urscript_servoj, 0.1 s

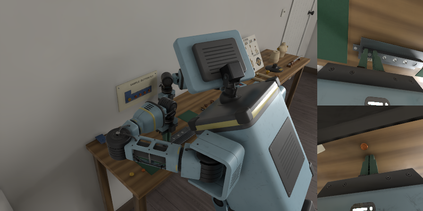R joints 117 32 -83 77 84 -92 50, 615 -210 814, 0 0 -100, -9 -100 0, 1. L joints 122 26 -87 119 -90 93 -92, 403 62 842, 0 1 -100, -10 -100 -1, 14. Torso joints 308. Base. Camera -144 779 1623, 54 -65 -53, -77 -64 -1
servoj([2.0398, 0.5627, -1.4433, 1.3518, 1.4591, -1.6142, 0.8742]) # right
rq_move(252) # right
servoj([2.1249, 0.4469, -1.5146, 2.0825, -1.5698, 1.6275, -1.6056]) # left
rq_move(222) # left
set_torso([0.308])
set_base([0.000, 0.000, 0.0000])

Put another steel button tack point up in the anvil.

servoj([2.0402, 0.5628, -1.4431, 1.3530, 1.4586, -1.6153, 0.8759]) # right
rq_move(254) # right
servoj([2.1284, 0.4494, -1.5109, 2.0830, -1.5646, 1.6303, -1.6076]) # left
